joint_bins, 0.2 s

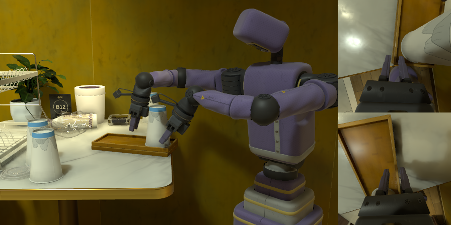R joints 89 90 -76 104 76 -89 -104, 338 -421 61, 12 -23 -97, -89 -46 0, 24. L joints 92 -13 -84 78 62 -65 29, 371 -229 60, 26 -51 -82, -89 -46 0, 18. Torso joints 196. Camera 1142 550 378, -70 -68 -21, -70 71 0

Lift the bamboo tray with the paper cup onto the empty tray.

140 113 142 112 129 103 120 91 139 137 140 147 136 113 134 68 128
